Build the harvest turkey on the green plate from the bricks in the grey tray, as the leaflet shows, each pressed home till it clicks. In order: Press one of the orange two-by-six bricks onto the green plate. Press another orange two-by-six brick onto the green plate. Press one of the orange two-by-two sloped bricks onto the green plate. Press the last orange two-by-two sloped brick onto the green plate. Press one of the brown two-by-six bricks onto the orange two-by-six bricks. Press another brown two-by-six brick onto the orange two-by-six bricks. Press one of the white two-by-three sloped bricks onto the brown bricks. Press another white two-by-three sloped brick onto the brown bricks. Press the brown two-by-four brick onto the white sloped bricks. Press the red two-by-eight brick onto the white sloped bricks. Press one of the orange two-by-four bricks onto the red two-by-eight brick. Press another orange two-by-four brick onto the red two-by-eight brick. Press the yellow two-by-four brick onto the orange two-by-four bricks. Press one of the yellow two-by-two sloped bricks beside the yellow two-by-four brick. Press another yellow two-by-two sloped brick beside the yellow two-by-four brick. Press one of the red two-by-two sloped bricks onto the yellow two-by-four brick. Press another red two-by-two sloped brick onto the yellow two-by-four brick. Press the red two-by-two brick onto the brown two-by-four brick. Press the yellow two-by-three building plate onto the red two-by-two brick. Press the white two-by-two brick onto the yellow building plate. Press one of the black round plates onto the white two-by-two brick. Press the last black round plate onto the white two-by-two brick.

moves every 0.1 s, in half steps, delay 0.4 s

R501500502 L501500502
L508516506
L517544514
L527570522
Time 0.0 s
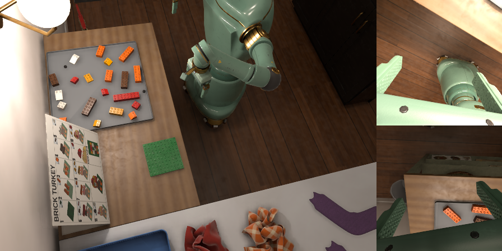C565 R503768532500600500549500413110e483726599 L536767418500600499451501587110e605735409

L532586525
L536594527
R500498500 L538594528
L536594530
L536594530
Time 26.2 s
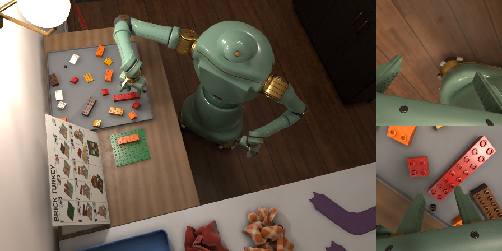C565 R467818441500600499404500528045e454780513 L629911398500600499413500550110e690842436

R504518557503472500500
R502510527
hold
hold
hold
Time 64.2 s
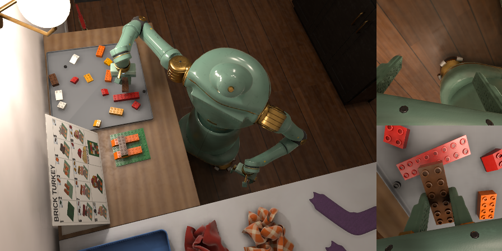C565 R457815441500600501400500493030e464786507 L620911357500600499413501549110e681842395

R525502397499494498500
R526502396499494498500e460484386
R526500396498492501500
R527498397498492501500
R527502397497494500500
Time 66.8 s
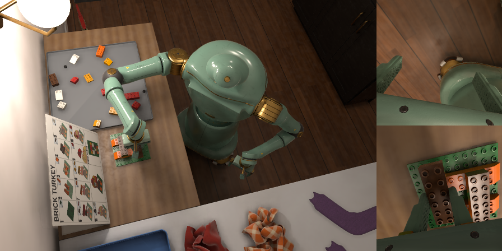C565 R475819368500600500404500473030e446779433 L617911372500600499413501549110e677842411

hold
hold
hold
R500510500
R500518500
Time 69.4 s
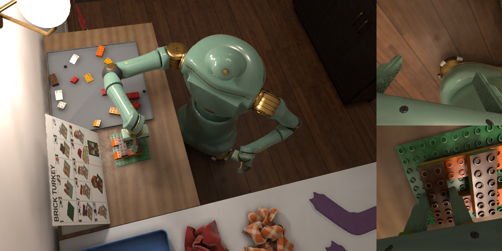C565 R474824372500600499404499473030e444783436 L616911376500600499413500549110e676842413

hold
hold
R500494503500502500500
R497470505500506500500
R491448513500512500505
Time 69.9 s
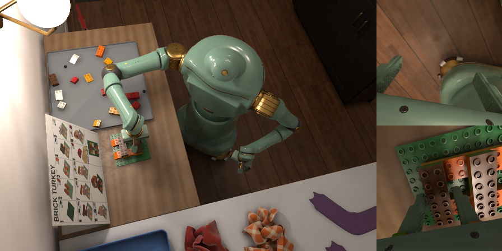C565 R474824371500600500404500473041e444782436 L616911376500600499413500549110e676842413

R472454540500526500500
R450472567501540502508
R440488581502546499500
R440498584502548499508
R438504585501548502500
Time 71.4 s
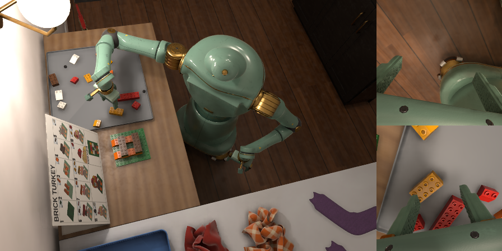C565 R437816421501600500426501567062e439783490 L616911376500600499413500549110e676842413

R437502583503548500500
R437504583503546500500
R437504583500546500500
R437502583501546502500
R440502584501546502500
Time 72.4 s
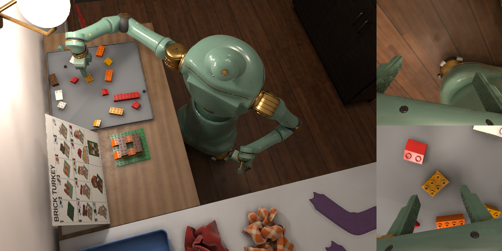C565 R403817467501600500507500600062e451785515 L616911376500600499413500549110e676842413

R464520547501530502500
R481514524501516502500
R494504508
hold
hold
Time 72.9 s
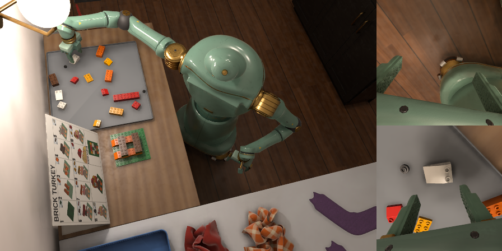C565 R389820486501600500544500590062e452783516 L616911376500600499413501549110e676842413

R492510497500502500500
R485522495
R489532496
R497534500
R498526501
R498518501
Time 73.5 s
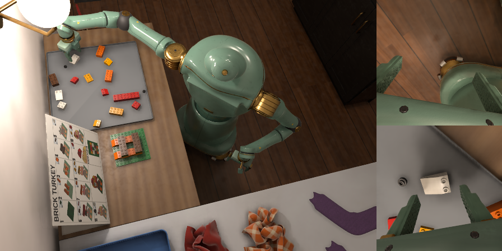C565 R387823487500600500546500589062e451784514 L616911376500600499413501549110e676842413

R500510500
R503502500500500500460
R501500502500500500460
R500500500500500500460
R500500500500500500490
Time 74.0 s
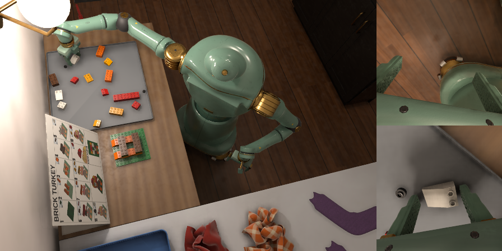C565 R385830486501600500546499589062e451785515 L616911376500600499413501549110e676842413

R500496500500498500490
R506474495500486500490
R513454484500470500500
R528458465500454500500
R541474446500440500500
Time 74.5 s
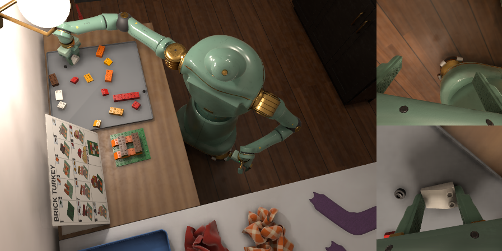C565 R385830486501600500546499589047e451784515 L616911376500600499413501549110e676842413

R546486437500434500500
R547492435499434498500
R549494434499434498500
R549494434499434498500
R547494435499434498500
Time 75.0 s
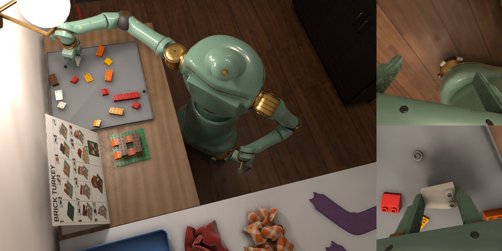C565 R393821475500600501501499600047e451782515 L616911376500600499413501549110e676842413

R549496434499434498500
R549496434499434498500
R547494435497434500500
R547494435497434500500
R547494435500434500500
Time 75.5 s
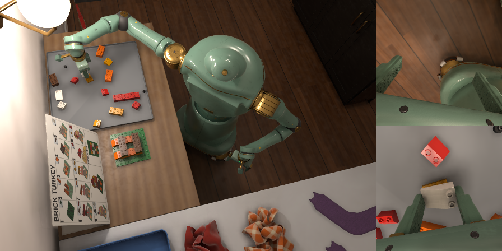C565 R407820457500600501441499581047e449782512 L616911376500600499413501549110e676842413

R547494435500436500500
R547494435499436498500
R547494435499434498500
R547494435500434500500e478510447
R547494435500434500500e481502445
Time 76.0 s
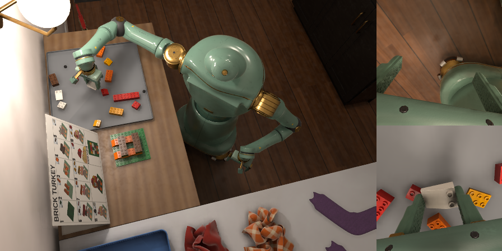C565 R420819439500600501405499530047e444784503 L616911376500600499413501549110e676842413

R547492435500434500500
R547494435500434500500
R547494435499434498500
R547494435499434498500
R547494435499436498500e495486439
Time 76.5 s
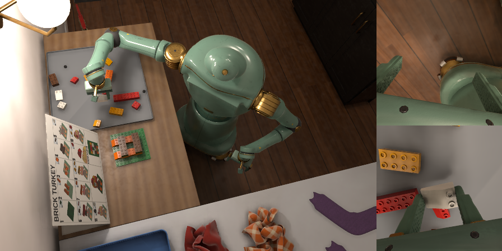C565 R433818421500600501406500467047e439787488 L616911376500600499413501549110e676842413

R547494435500436500500e498484436
R547494438498434501500e501490433
R547494435497434500500
R547494435499436498500
R547494435499434498500
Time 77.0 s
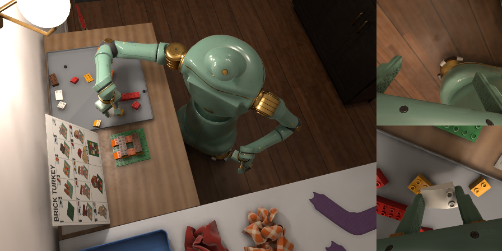C565 R446816403500600501444501417047e437785469 L616911376500600499413501549110e676842413

R547498438500436500500
R541506446498442501500
R532514457497452500500
R517510477499472498500
hold
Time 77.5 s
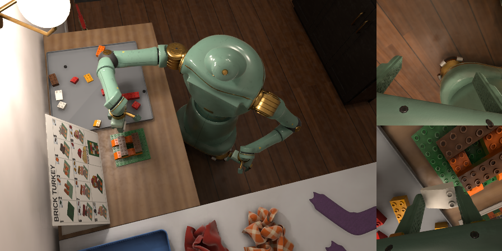C565 R459815385500600501504501400047e439781450 L616911376500600499413501549110e676842413

hold
hold
R500500500
hold
R500502500498498507500
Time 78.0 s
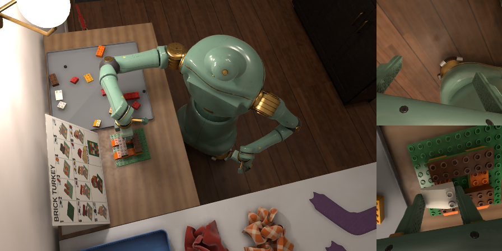C565 R463817379500600500527500404047e441781445 L616911376500600499413501549110e676842413

R499504498493498519500
R499508498494500521500
R498514501
R500514500
R501508502
R504502502
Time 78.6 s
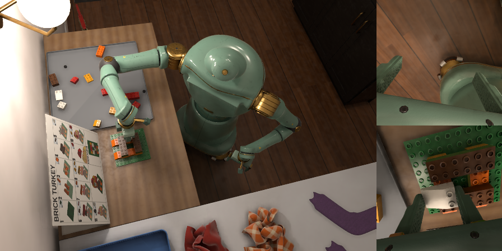C565 R463819378490599497527500404047e441780444 L616911376500600499413501549110e676842413

R503502503500500497500
R501506502501500492500
R500510500504500486500
R500512500504500486500
R500512500502500490500
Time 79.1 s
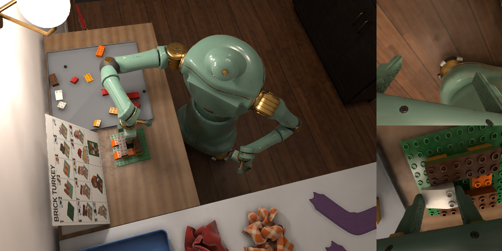C565 R463821378490599498527500404047e441782445 L616911376500600499413500549110e676842413

R500510500
R502506499
R501502502
R500502503
R498504504
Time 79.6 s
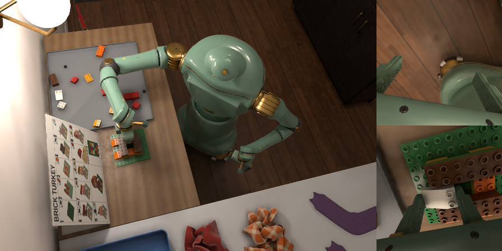C565 R463825378500600500527500404047e441785445 L616911376500600499413501549110e676842413

R500504503
R500508500
R501512502
R501518502
R501522502e500520497
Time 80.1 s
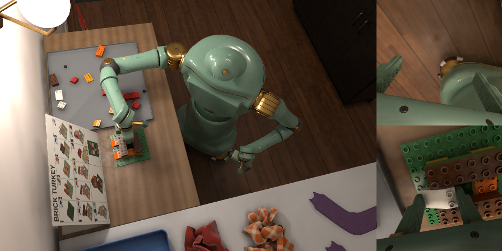C565 R463825378500600500527500404047e441785445 L616912376500600499413500549110e676842413

R501522502
hold
hold
R500510500
R501502502502500499514
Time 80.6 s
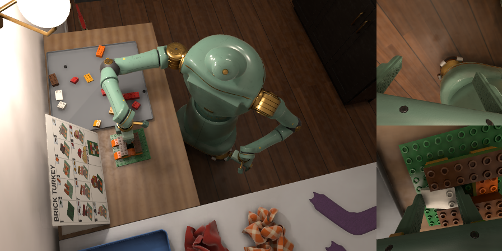C565 R463826378499600499527500404047e441787445 L616911376500600499413500549110e676842413

R501498502502500499510
R501498502500500500500
hold
R498494501
R498468501500504500500
R492442507502510499500
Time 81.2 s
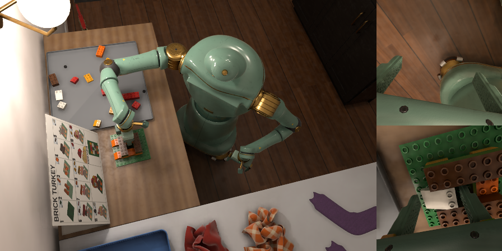C565 R463826378500600500527500404057e441786445 L616912376500600499413501549110e676842413

R461446526500524500500
R429466546500540500493
R414488556499548498500
R409500557500550500495
R409502557501548502500
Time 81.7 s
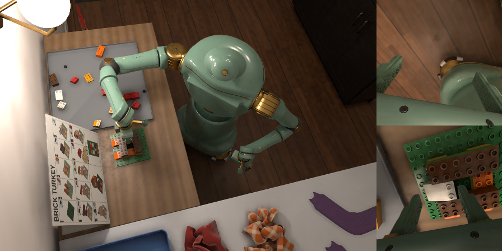C565 R461817380500600500522500402057e440781447 L616911376500600499413500549110e676842413

R408502558500548500500
R408504558500548500500
R411504559501548502500
R411502559501548502500
R409502557501548502500
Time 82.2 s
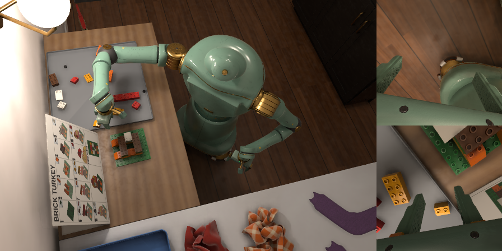C565 R437815395500600500476500403046e437781465 L616911376500600499413500549110e676842413

R409504557500548500500
R409504557498548501500
R409504557500548503500
R409504557501548502500
R409504557501548502500
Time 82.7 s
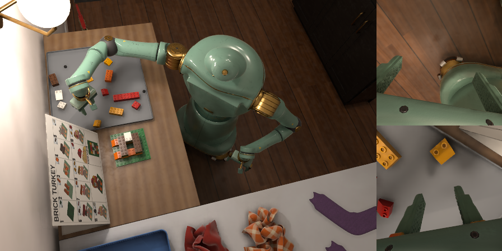C565 R412816411501600500435501424046e437781476 L616911376500600499413500549110e676842413

R412504555501548502500
R427512544501540502500
R448520532500530503500
R472514516500516503500
hold
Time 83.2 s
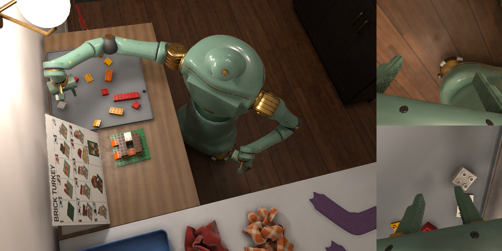C565 R387818427501600500408501462046e437780474 L616911376500600499413501549110e676842413

hold
R502500499501500502500
hold
hold
R496504498500500500497
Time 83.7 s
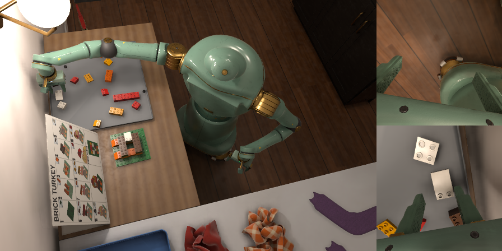C565 R377821433501600500402501480046e437781470 L616911376500600499413501549110e676842413

R492512497
R493514495
R496516498
R497522500
R498528501
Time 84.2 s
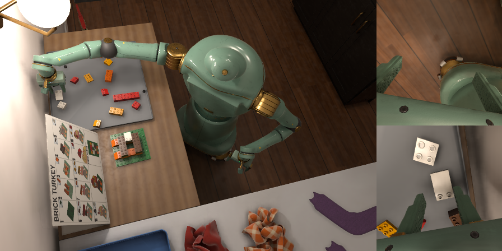C565 R376822433500600500402500480043e437781468 L616911376500600499413501549110e676842413

R500524500
R501516502
R503508500
R500504500498498501460
R500500500500498500460
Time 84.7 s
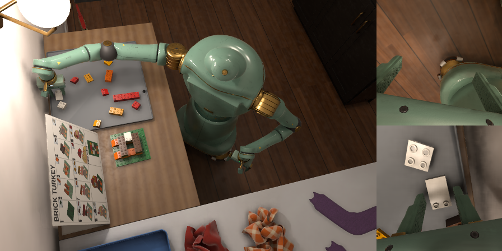C565 R375828432500600501402501480043e437784468 L616911376500600499413501549110e676842413

R501500502500500500460
R501498502500500500490
R501498502500500500490
R507498502500500500490
R518496503
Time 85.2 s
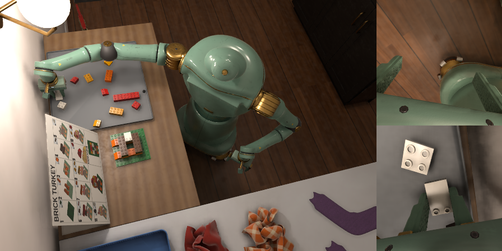C565 R375830432500600500402500479031e437785469 L616911376500600499413501549110e676842413

R536494506
R552496508
R562500510
R560500509
R548500506
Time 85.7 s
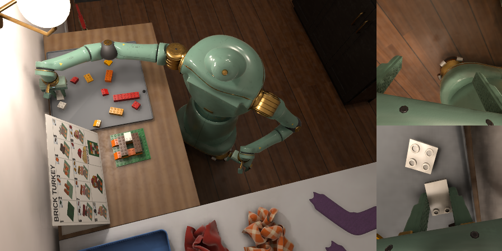C565 R378830432500600500402500479031e437785475 L616911376500600499413501549110e676842413

R532502504500500497515
R515502503500500497512
hold
hold
R500496500500502500500
